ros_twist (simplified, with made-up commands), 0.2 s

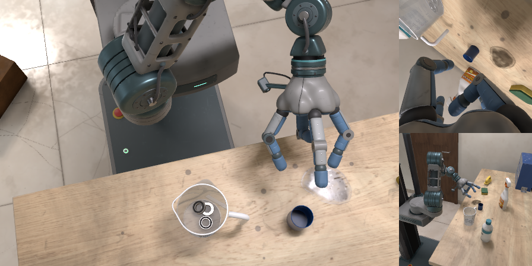R 430 240 131, 82 -14 -56, 17 99 0, 75, tips 0 -47 157, -24 0 98, 0 47 158, -93 0 158. Camera 607 -1 940, -32 7 -94, 22 98 -1

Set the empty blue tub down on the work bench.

twist: {linear: {x: -0.005, y: 0.000, z: 0.010}, angular: {x: 0.00, y: 0.00, z: 0.00}}
gripper: {position: 0.075}
thumb: {thumb_x: 0.000, thumb_y: 0.000, thumb_z: 0.000}
index: {index_x: 0.000, index_y: 0.000, index_z: 0.000}
middle: {middle_x: 0.000, middle_y: 0.000, middle_z: 0.000}
ring: {ring_x: 0.000, ring_y: 0.000, ring_z: 0.000}
